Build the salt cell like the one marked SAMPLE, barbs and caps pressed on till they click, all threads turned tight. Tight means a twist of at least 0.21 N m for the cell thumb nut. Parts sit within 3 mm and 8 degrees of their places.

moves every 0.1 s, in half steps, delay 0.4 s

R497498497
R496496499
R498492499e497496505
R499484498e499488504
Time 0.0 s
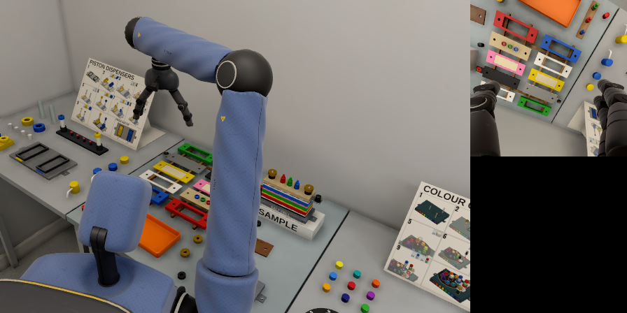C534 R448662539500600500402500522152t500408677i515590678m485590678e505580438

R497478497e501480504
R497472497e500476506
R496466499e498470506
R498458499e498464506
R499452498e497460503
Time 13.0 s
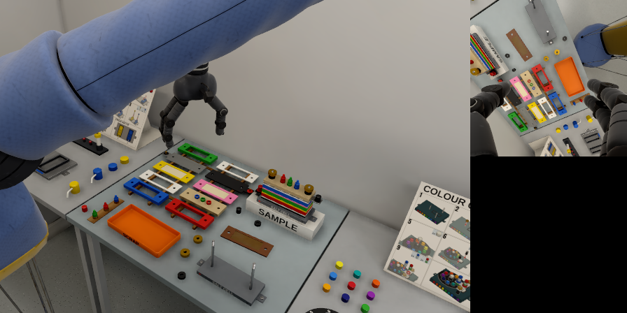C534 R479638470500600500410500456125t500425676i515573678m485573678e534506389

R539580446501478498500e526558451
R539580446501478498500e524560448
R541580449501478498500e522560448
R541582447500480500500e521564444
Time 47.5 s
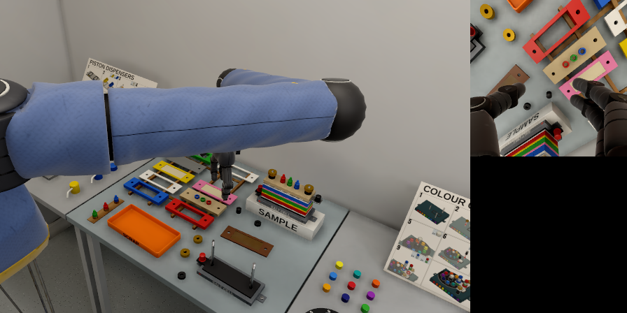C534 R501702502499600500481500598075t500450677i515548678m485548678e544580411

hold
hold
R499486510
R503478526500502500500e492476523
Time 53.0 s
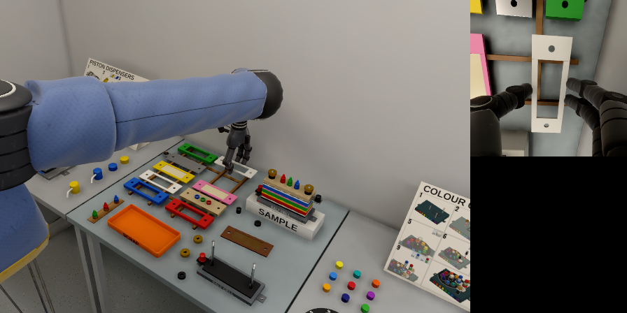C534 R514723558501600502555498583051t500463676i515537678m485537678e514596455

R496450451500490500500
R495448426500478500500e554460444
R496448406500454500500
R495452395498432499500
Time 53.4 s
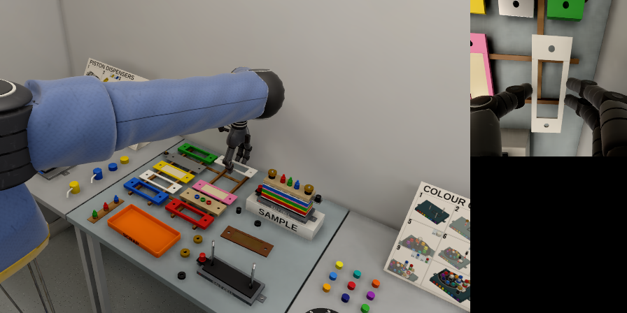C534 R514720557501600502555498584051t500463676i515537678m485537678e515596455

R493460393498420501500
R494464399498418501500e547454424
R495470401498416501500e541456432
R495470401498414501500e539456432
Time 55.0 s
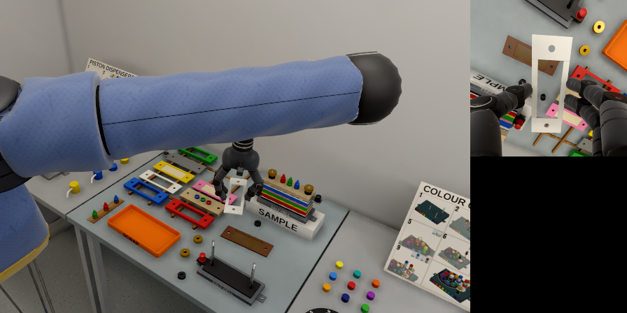C534 R511695480498600500400498505051t500463676i515537678m485537678e549561393

R493498386498422499500e512530385
R495504387498432499500
R494516399498458499500
R495524420
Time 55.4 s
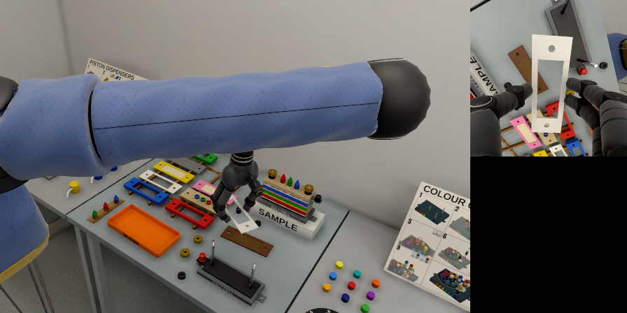C534 R510693458499600499416499446051t500463676i515537678m485537678e552557376

R494534451498498499500
R496532482
R496522499e501530488
R498510501e500528484
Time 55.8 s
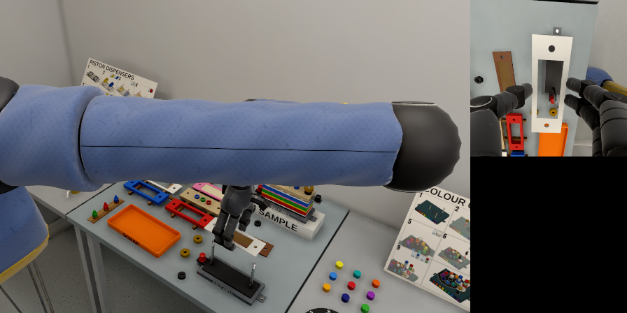C534 R510696436500600498444499417051t500463676i515537678m485537678e553563354

R499504498
R498502499
R496504499
R496504499
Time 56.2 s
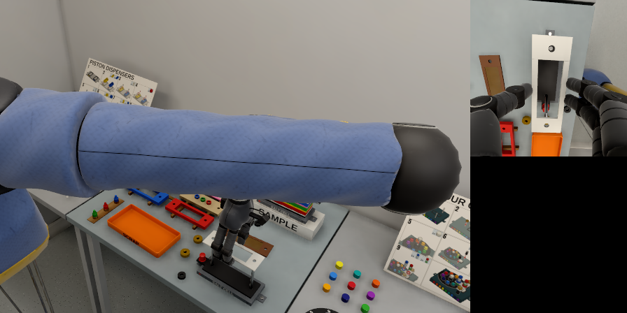C534 R509702432500600498444498417051t500463676i515537678m485537678e553568349

R496504499
R496506499
hold
hold
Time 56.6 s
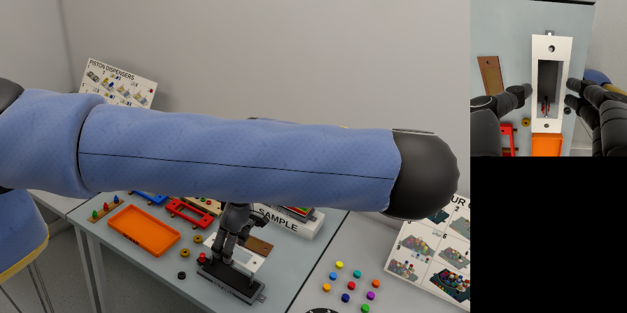C534 R510703431500600498444498417051t500463676i515537678m485537678e553570348

hold
R496502499499500502500
R498506501499500504500
R498510501
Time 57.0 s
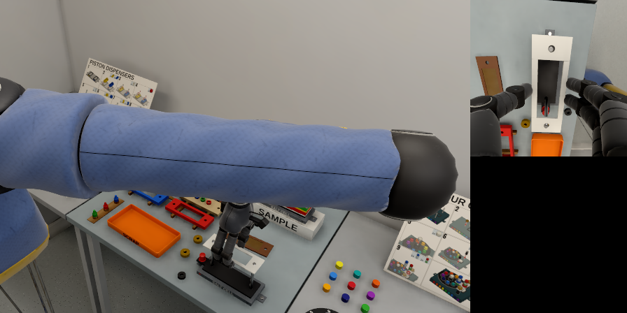C534 R510705432500600498444498417051t500463676i515537678m485537678e553571349

R498512499
R496510499
R496506499
R496506499
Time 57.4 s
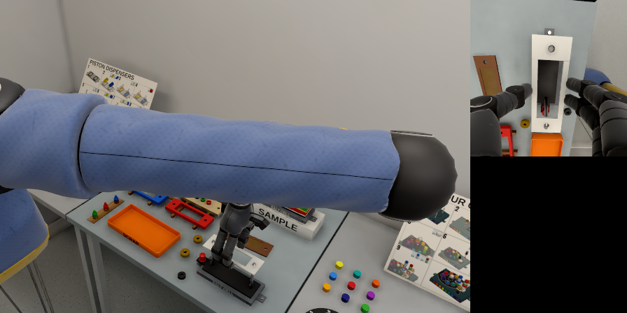C534 R510706432498600497444497417051t500463676i515537678m485537678e553571349

R498506499
hold
hold
hold
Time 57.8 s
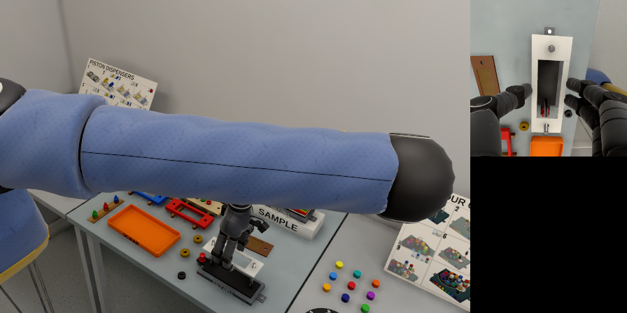C534 R510708432498600497444497417051t500463676i515537678m485537678e553573350

R496496499
hold
hold
R496512499
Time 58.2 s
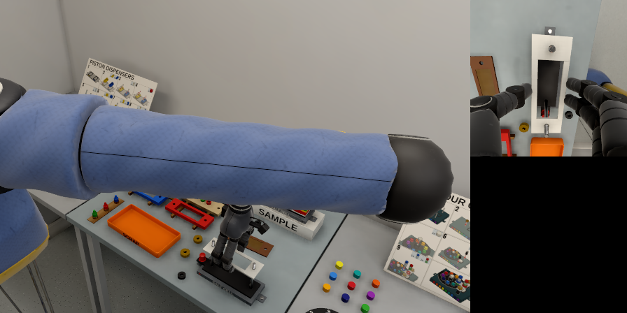C534 R510710432498600497444497417051t500463676i515537678m485537678e553573350

R496530499
R498546499
R498552499e501522511
R496552499e501522513
R496546501e501520513
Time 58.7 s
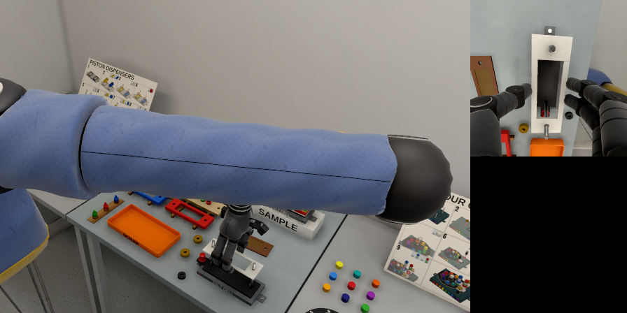C534 R509712432498600497444497417051t500463676i515537678m485537678e553574350

R496536499
R498522499
R498510499
Rt500508499i500495499m500494499
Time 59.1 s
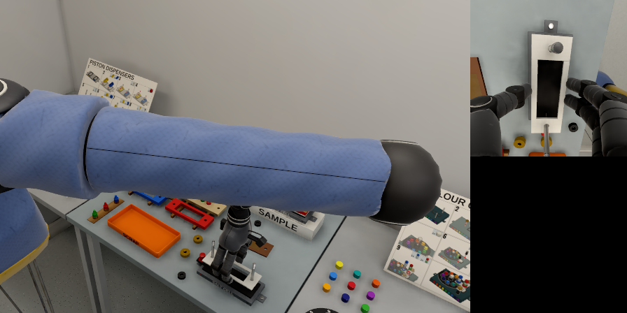C534 R509723432498600497444496417051t500463676i515536678m485537678e553578354

Rt500503500i500498500m500498500
Rt500499500i500501500m500501500
Rt500498500i500502500m500502500
Rt500497500i500503500m500503500
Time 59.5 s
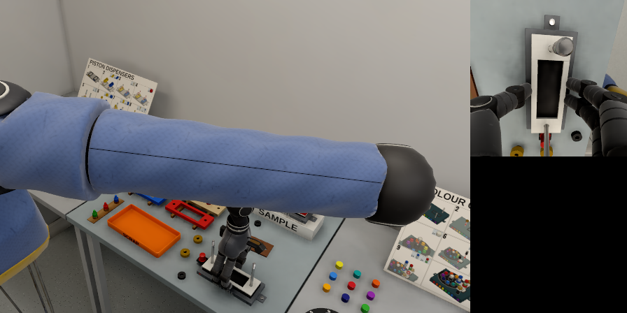C534 R510728432498600497444497417051t500463677i515536678m485537678e553581356

Ri500503500m500503500
Ri500502500
Rt500499500m500501500
hold
hold
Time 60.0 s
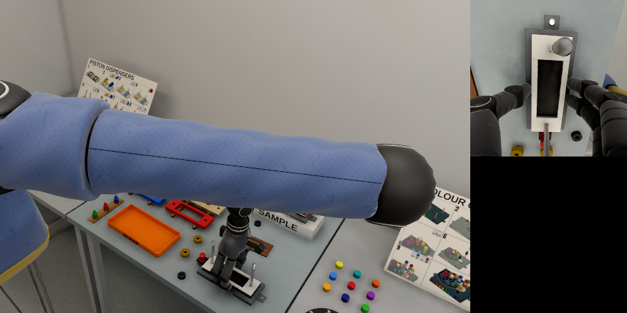C534 R510728432498600497444497417056t500460677i515539678m485539678e553581356

R496478501e502484492
R496454501
R495428505
R492414508
R487402517
R482400530500500500500e500456508
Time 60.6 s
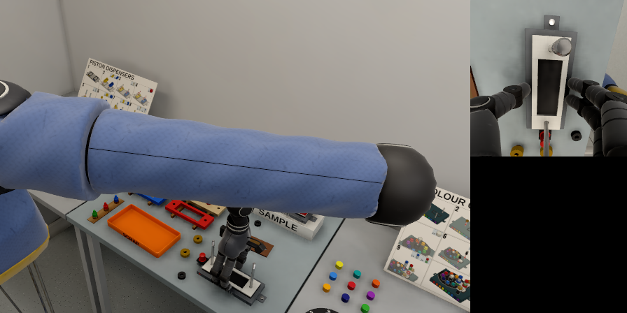C534 R509726432498600497444497417059t500459677i515540678m485540678e553580356

R473408549e501456535
R462418564501498498500e500458560
R455442577e498470584
R448460587e496478600
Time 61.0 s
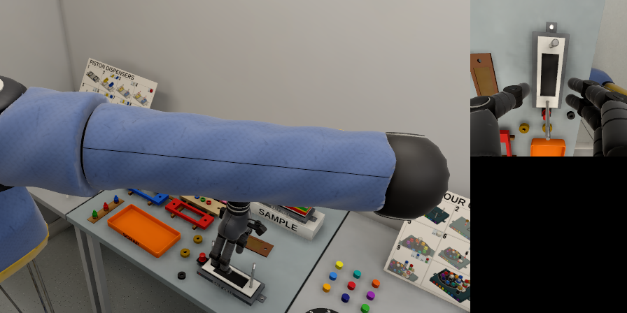C534 R508709434498600498444497417059t500459677i515540678m485540678e553573352

R447484591500500500500e489490611
R444500593
R444516593
R447524589502498499500
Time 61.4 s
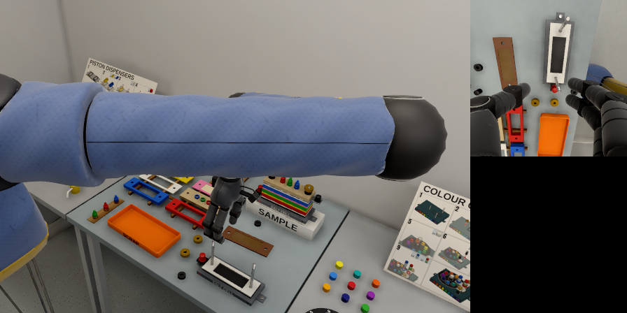C534 R502693446499600499444499417059t500459677i515540678m485540678e553564365

R448536586e476524599
R451544582e473528592
R452552578e470536587
R455558575
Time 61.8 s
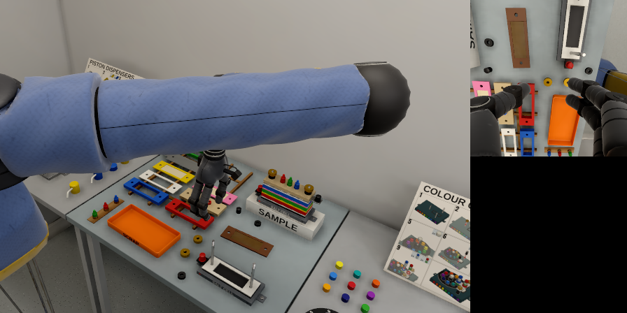C534 R491693466499600498444498417059t500459677i515540678m485540678e550563390

R462564566
R468564551504500499500
R479556532
R490540514
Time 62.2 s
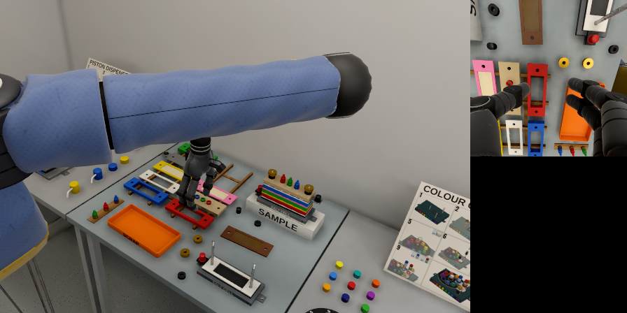C534 R481703484500600499445499416059t500459677i515540678m485540678e543569413

R495520505502500501500e497512505
hold
hold
hold
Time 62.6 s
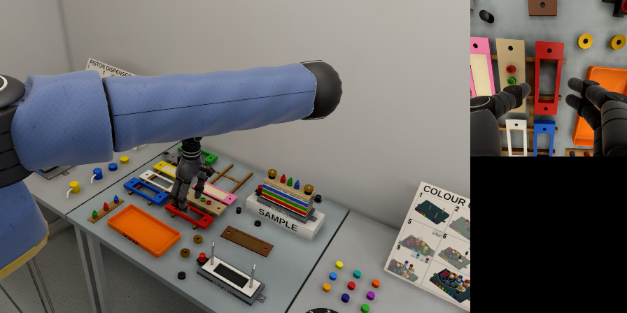C534 R475716496500600499445499416059t500459677i515540678m485540678e537579426

R499512498
R499526498498500501500
R499536498
R498536499498500501500
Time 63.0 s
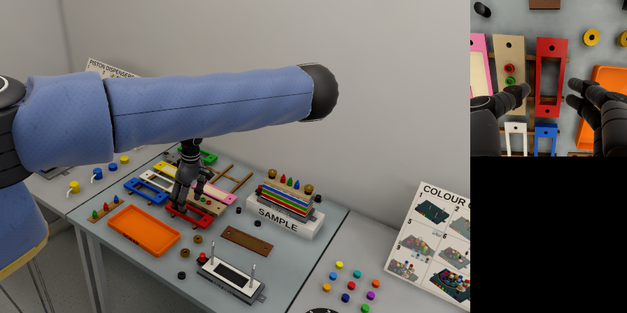C534 R474719497500600500445500416059t500459677i515540678m485540678e536580427

R497530497
R496520499
R498510499t500497500
hold
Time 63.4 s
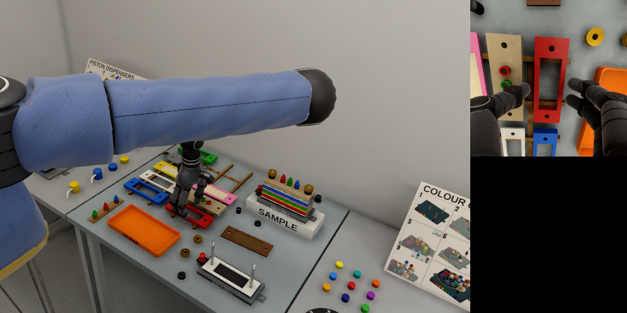C534 R474724497499600499445498416059t500459677i515540678m485540678e536584428

R498498501t500496500
Rt500504500i500496500m500495500
Ri500495500
Ri500495500m500495500
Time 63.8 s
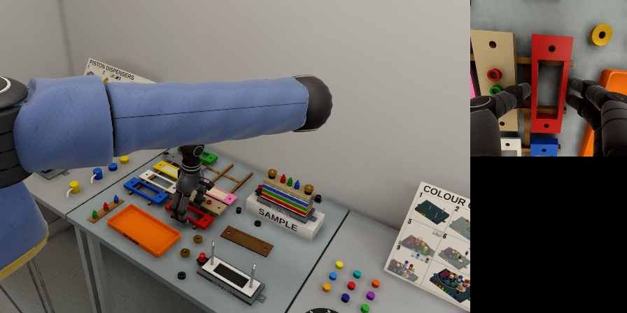C534 R474729496499600498445498416057t500460677i515540678m485540678e535587428

Rt500501500i500499500m500499500
Rt500507499i500495499m500494499
Rt500515496i500489497m500489497
Rt500521494i500485496m500484496
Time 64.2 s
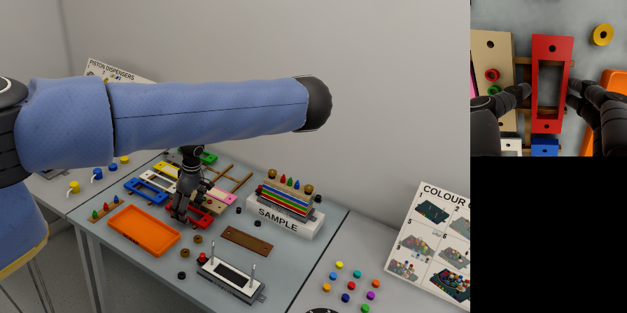C534 R474729497499600498445498416054t500461677i515538678m485538678e535587428

R498488499
R498478499t500520495i500484497m500484497
R498468499
R497464497
R498466499
R498472499
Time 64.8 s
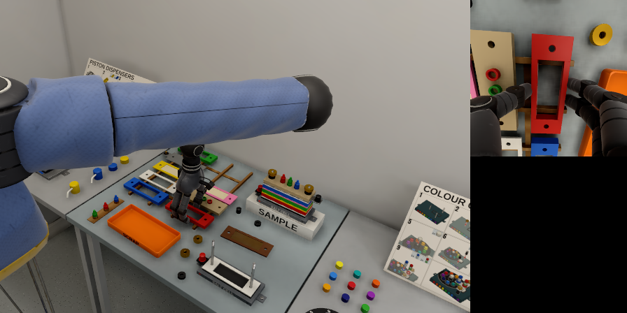C534 R474728497499600498445498416050t500463676i515536678m485536678e535587428

R496484499
R496492499
hold
hold
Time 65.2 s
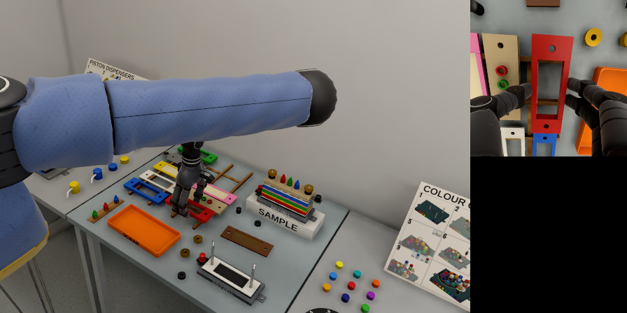C534 R474722497499600498445498416050t500463676i515536678m485536678e536583427

R502478494e503486495
R506458485e511472482
R518442465e524464457
R525436445e534458435
R535436431e538460419
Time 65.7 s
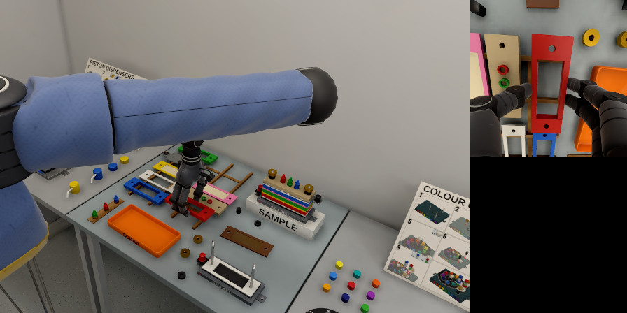C534 R474721496499600498445498416050t500463676i515536678m485536678e536582427

R542440420498500501500
R546446413
R544456412e532474395
R547458411e526474393
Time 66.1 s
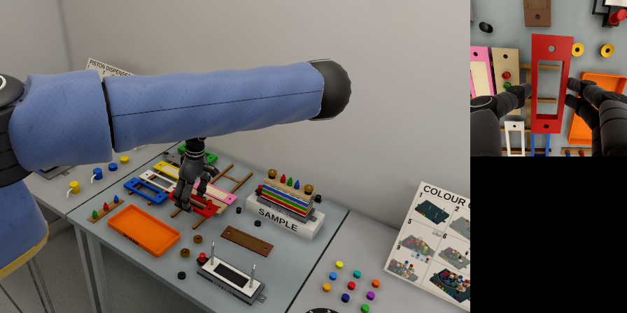C534 R478710490499600499445498416050t500463676i515536678m485536678e541574419

R547464409496502501500e523480390
R548470407e522488380
R550474408e517490376
R550482406e511496375
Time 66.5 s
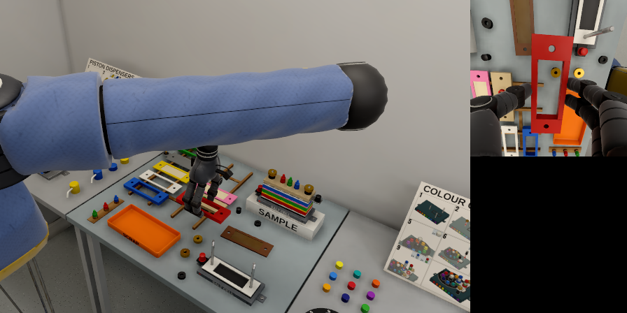C534 R488699472498600498445498416050t500463676i515536678m485536678e549567397

R550490408e504504377
R543510416e499512394
R535526433e497518418
R521534460e497520456
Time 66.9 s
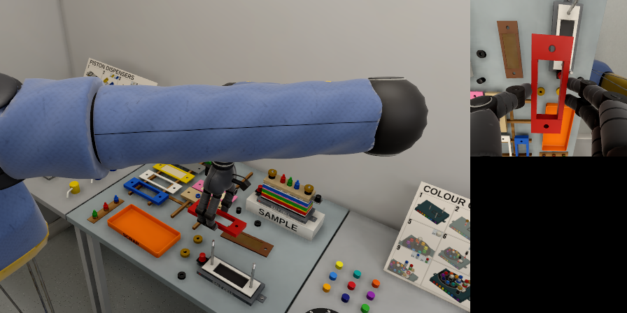C534 R499693452497600497445496417050t500463676i515536678m485536678e553564372

R506536485498500499500
R499522498
R496510501
R496504499
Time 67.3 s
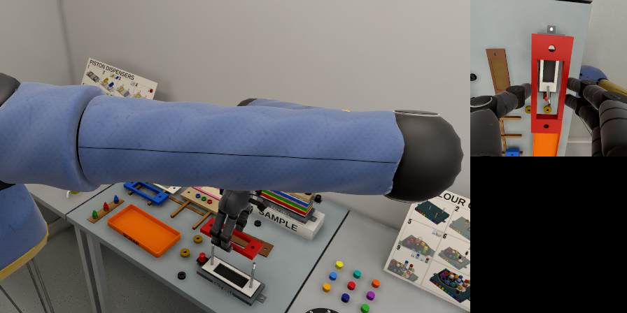C534 R508694434497600497445496417050t500463676i515536678m485536678e553565349

R496504499
R496502499
R498504499
R498504499
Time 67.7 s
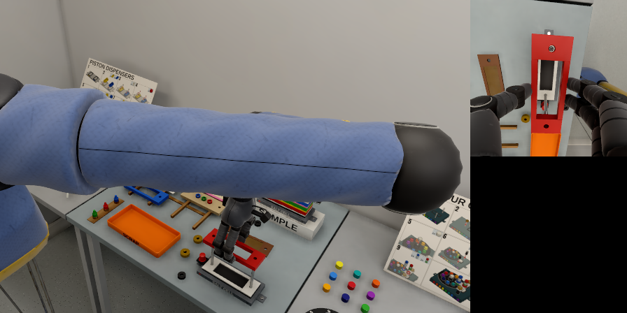C534 R510701432497600496445495417050t500463676i515536678m485536678e553568348

R496504499
hold
R498498499
hold
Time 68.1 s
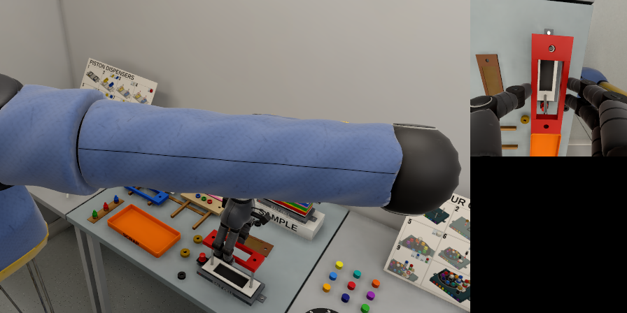C534 R509702432497600496445495417050t500463676i515536678m485536678e553569349

hold
R496502499502500501500
R496508499
R496510499
R496510499
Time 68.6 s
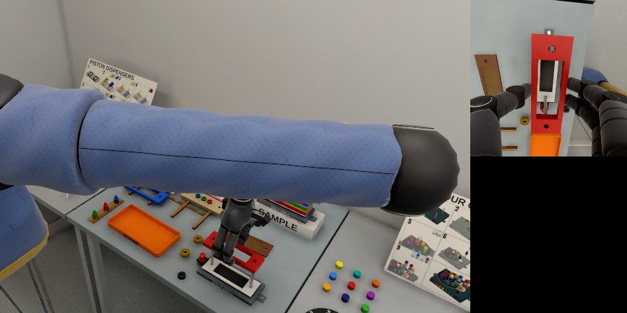C534 R510703432497600496445495417050t500463676i515536678m485536678e553569349

R496508499
R496508499
R496506499
R498504499
